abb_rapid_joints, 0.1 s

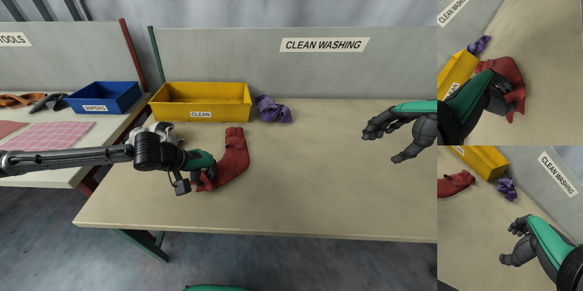R joints 50 112 -28 127 98 -55 23, 440 -359 1001, 0 1 -100, 100 10 0, 59, tips 15 10 124, 21 84 126, 4 84 126, -12 85 122, -28 87 109. L joints 98 59 -100 129 61 -45 32, 440 61 838, 3 -5 -100, -65 75 -6, 19, tips 15 -28 125, 21 -62 126, 4 -62 125, -13 -62 122, -28 -61 109. Torso joints 184. Base. Head 3 32. Camera 177 4 1234, 73 4 -68, 5 -100 -1
T_ROB_R: MoveAbsJ [50.0,111.6,-27.8,126.6,97.6,-55.2,23.5], vmax, fine, tool0;
T_ROB_R: g_MoveTo 59.5;
T_ROB_R: Set_thumb [14.7,9.5,124.4];
T_ROB_R: Set_index [20.9,84.2,125.5];
T_ROB_R: Set_middle [4.0,83.9,125.6];
T_ROB_R: Set_ring [-12.2,85.5,121.9];
T_ROB_R: Set_little [-27.8,86.6,109.0];
T_ROB_L: MoveAbsJ [98.1,58.7,-99.7,128.9,60.8,-44.8,31.7], vmax, fine, tool0;
T_ROB_L: g_MoveTo 19.4;
T_ROB_L: Set_thumb [14.6,-28.1,124.7];
T_ROB_L: Set_index [21.1,-62.4,125.5];
T_ROB_L: Set_middle [3.8,-62.5,125.4];
T_ROB_L: Set_ring [-12.7,-62.4,121.8];
T_ROB_L: Set_little [-27.9,-61.4,109.0];
Set_torso [184.3];
Set_base [0.0,0.0,0.0];
Set_head [2.9,31.5];

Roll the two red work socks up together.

T_ROB_R: MoveAbsJ [50.1,111.6,-27.6,126.6,97.8,-55.3,23.4], vmax, fine, tool0;
T_ROB_R: g_MoveTo 59.3;
T_ROB_R: Set_thumb [14.8,9.7,124.5];
T_ROB_R: Set_index [21.0,84.0,125.5];
T_ROB_R: Set_middle [4.0,84.0,125.6];
T_ROB_R: Set_ring [-12.2,85.3,121.9];
T_ROB_L: MoveAbsJ [99.7,58.3,-101.4,128.5,60.9,-43.6,32.3], vmax, fine, tool0;
T_ROB_L: g_MoveTo 9.6;
T_ROB_L: Set_thumb [14.6,-34.1,124.7];
T_ROB_L: Set_index [21.1,-56.9,125.5];
T_ROB_L: Set_middle [3.8,-57.5,125.4];
T_ROB_L: Set_ring [-12.7,-56.3,121.8];
T_ROB_L: Set_little [-27.9,-56.4,109.0];
Set_torso [183.4];
Set_base [0.0,-0.1,0.0];
